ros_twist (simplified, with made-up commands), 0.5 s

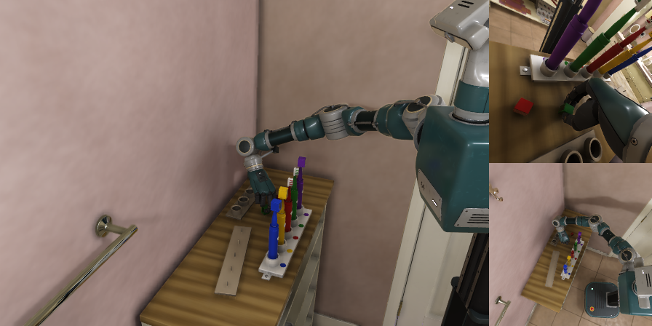R 440 -442 888, 0 0 -100, -51 86 0, 14, tips 15 30 124, 24 59 126, 7 60 125, -10 41 64, -21 39 58. Base. Camera 489 792 1703, 2 -89 -46, -100 -3 1

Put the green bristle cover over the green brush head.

twist: {linear: {x: -0.022, y: 0.018, z: 0.132}, angular: {x: 0.00, y: -0.01, z: -0.34}}
gripper: {position: 0.000}
thumb: {thumb_x: 0.000, thumb_y: -0.003, thumb_z: 0.001}
index: {index_x: 0.000, index_y: 0.000, index_z: 0.000}
middle: {middle_x: 0.000, middle_y: 0.000, middle_z: 0.000}
ring: {ring_x: 0.000, ring_y: 0.000, ring_z: -0.007}
little: {little_x: 0.001, little_y: 0.000, little_z: -0.006}
cmd_vel: {linear: {x: 0.000, y: 0.000}, angular: {z: 0.000}}
